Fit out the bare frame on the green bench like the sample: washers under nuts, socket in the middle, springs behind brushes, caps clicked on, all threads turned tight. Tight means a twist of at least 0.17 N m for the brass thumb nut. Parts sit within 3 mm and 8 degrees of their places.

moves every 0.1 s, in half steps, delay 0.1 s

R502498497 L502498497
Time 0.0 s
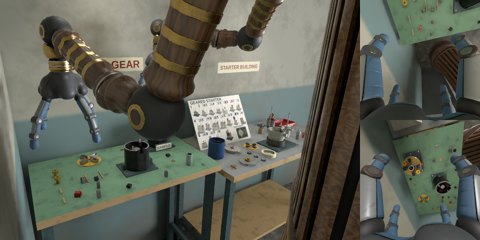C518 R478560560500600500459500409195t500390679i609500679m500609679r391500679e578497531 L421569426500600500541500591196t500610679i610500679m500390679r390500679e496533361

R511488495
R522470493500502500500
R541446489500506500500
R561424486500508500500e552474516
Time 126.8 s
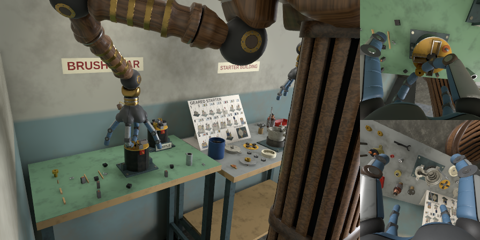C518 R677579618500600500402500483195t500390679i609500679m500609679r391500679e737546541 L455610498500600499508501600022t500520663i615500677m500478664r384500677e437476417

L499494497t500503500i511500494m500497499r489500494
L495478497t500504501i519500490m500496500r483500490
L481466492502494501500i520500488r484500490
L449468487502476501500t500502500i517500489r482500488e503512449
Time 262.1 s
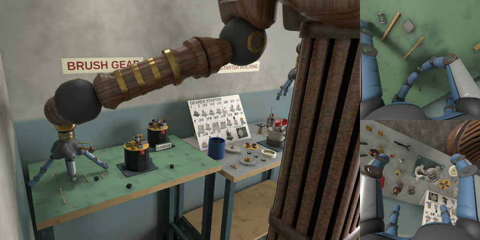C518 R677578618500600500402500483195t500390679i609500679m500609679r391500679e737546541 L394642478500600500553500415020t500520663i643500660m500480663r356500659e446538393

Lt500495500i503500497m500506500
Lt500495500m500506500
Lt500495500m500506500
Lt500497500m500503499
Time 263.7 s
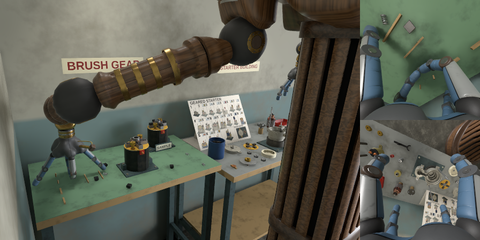C518 R677579618500600500402500483195t500390679i609500679m500609679r391500679e737546541 L395638478500600500553500415004t500512663i630500670m500488663r369500670e446536392

L511394502502500501500i495500503
L530392513505500503500
L553402522508500503500i499500500e502462472
L574420534511500505500i499500501e505470472
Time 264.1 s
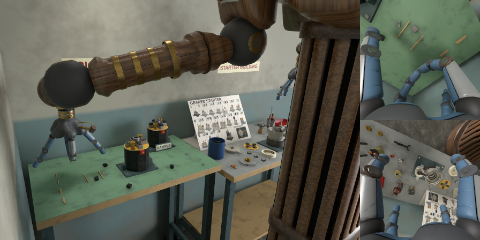C518 R677578618500600500402500483195t500390679i609500679m500609679r391500679e737546541 L397617479498600502553503415004t500512663i627500672m500488663r373500672e444526386

L589436539513500506500i497500501e507484476
L599452546513500506500e507498483
L604464547513500506500i499500500e505504493
L605476548513500506500i497500501e503516502
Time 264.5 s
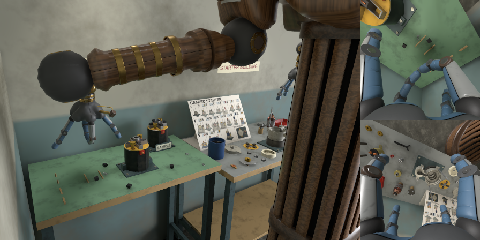C518 R677578618500600500402500483195t500390679i609500679m500609679r391500679e737546541 L415602488492599511553513416004t500512663i624500673m500488663r373500672e446521380

L605484548513500506500e502522508
L607492549513500506500e498526518
L609498550513500506500e495532528
L607504549513500506500e496540534
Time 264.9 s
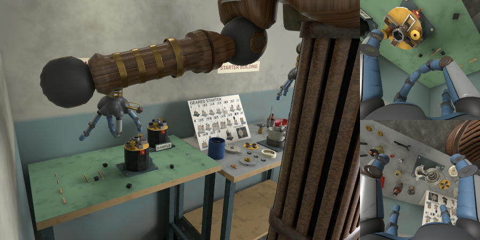C518 R677579618500600500402500483195t500390679i609500679m500609679r391500679e737546541 L438598499486597519552524418004t500512663i621500674m500488663r373500672e446525381

L604510549513500506500e496546541
L596520544509500504500e495548550
L579528537506500502500e497546551
L549532521504500501500e502536533
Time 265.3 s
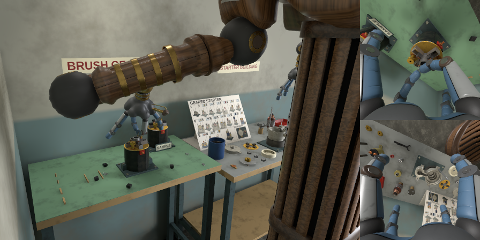C518 R677579618500600500402500483195t500390679i609500679m500609679r391500679e737546541 L460601510481594527551533421004t500512663i621500674m500488663r373500672e445534391

L517532507
L504524498
L501514496
hold
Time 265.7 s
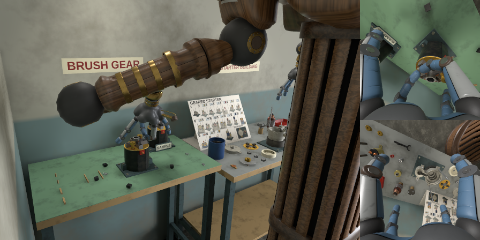C518 R677579618500600500402500483195t500390679i609500679m500609679r391500679e737546541 L467607514481594529551535421004t500512663i621500674m500488663r373500672e446540395

hold
hold
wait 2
L498500496
hold
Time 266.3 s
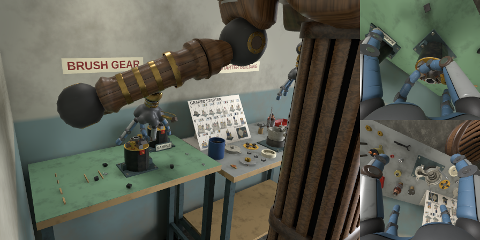C518 R677579618500600500402500483195t500390679i609500679m500609679r391500679e737546541 L467608513481594529551535421004t500512663i621500674m500488663r373500672e446541394

Lm500505497
hold
hold
hold
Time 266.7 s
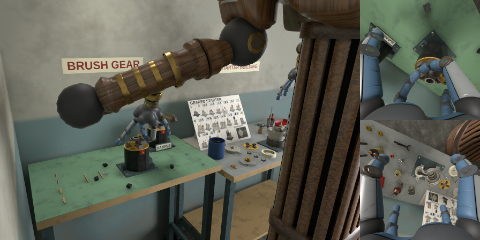C518 R677579618500600500402500483195t500390679i609500679m500609679r391500679e737546541 L467608513481594529551535421004t500512663i621500674m500488664r373500672e446541394

hold
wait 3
L497502498
L495506497
L495506497
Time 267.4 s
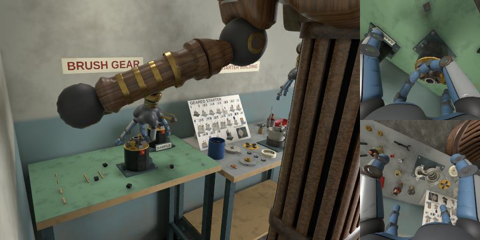C518 R677579618500600500402500483195t500390679i609500679m500609679r391500679e737546541 L466609513481594529551535421004t500512663i621500674m500488664r373500672e446541394

L498506496
hold
hold
hold
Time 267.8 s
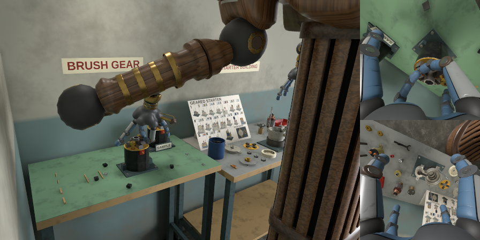C518 R677579618500600500402500483195t500390679i609500679m500609679r391500679e737546541 L466610513481594529551535421004t500512663i621500674m500488664r373500672e447541394

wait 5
L501500498498502499500
hold
hold
hold
Lt500498498m500503498r498500498
Lt500501500m500501500r499500500
Lm500499500
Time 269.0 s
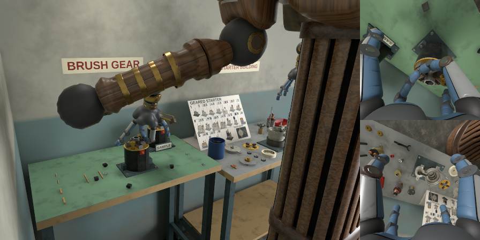C518 R677579618500600500402500483195t500390679i609500679m500609679r391500679e737546541 L466610513482594528550534421004t500512663i621500674m500488664r373500672e446541394

Lt500502500m500498500r498500499
Lt500504500i505500498m500495500r496500497
Li514500492r489500492
Li516500490m500497500r489500492
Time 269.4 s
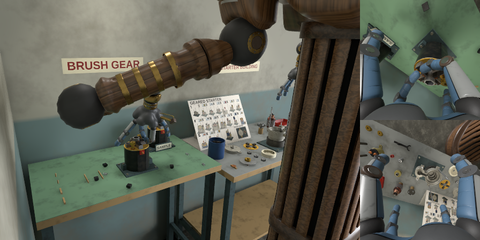C518 R677579618500600500402500483195t500390679i609500679m500609679r391500679e737546541 L466610513482594528550534421008t500514663i622500674m500486664r372500672e446541394

Li514500490r489500492
Li508500494m500499500
hold
Lr499500499
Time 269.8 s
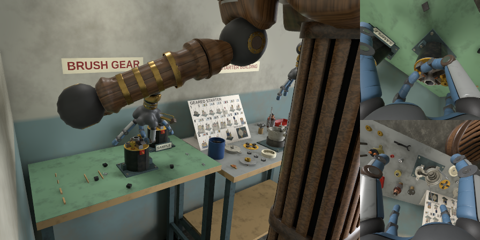C518 R677579618500600500402500483195t500390679i609500679m500609679r391500679e737546541 L466610513482594528550534421013t500516663i638500663m500484663r360500663e446541394

hold
hold
L499480497t500504500i503500498m500495500r497500497
L504458498i504500497r495500496
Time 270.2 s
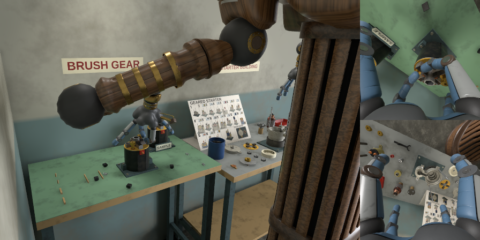C518 R677579618500600500402500483195t500390679i609500679m500609679r391500679e737546541 L466610513482594528551534421013t500516663i640500663m500484663r361500664e446541394

L517438500500502500500i505500496e484468516
L538434502496508502500m500499500e477464530
L573462504489532505500r495500496e472458558
L602494507480556508500
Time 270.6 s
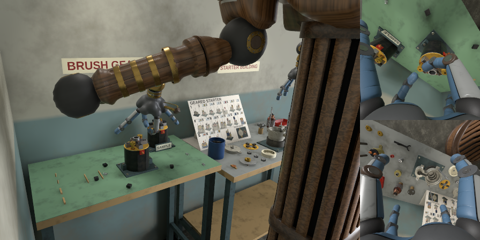C518 R677579618500600500402500483195t500390679i609500679m500609679r391500679e737546541 L472597513482594528546533417021t500520663i645500659m500480663r357500661e443535397

L614514507474570509500i501500499
L614522507474578509500
L612530506477580506500r499500499
L610534505476580503500e496476630
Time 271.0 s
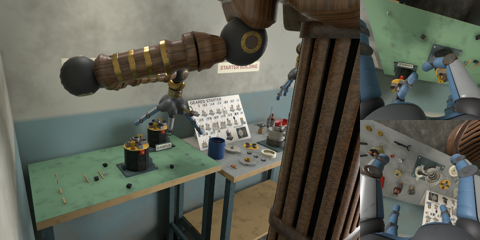C518 R677579618500600500402500483195t500390679i609500679m500609679r391500679e737546541 L496601515487597518493518402021t500520663i646500658m500480663r355500658e438527420

L606538505478582500500
L603544505479582498500
L599552504481580496500
L591558504483576493500
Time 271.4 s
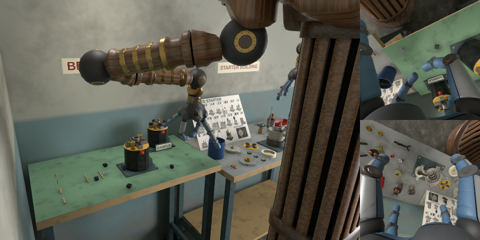C518 R677579618500600500402500483195t500390679i609500679m500609679r391500679e737546541 L520610516494600507436502423021t500520663i646500658m500480663r354500658e439524448

L573564504487562494500
L553564500492544494500e527526557
L530554499498524496500e519524530
L511542498e509520508
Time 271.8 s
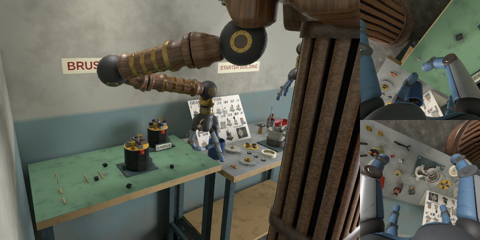C518 R677579618500600500402500483195t500390679i609500679m500609679r391500679e737546541 L535624517499600499410499456021t500520663i646500658m500480663r354500657e446528467

L502526497501500498500e503514499
L499514497e501510498
hold
hold
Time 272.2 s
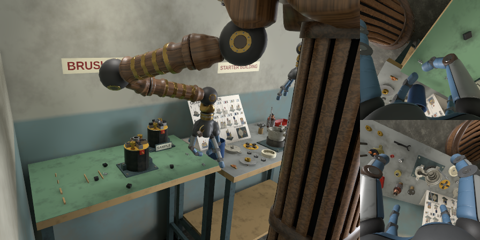C518 R677579618500600500402500483195t500390679i609500679m500609679r391500679e737546541 L535630517500600500410500457021t500520663i646500658m500480663r354500657e448532469

hold
L498514499
L497530498
L497544498500498500500
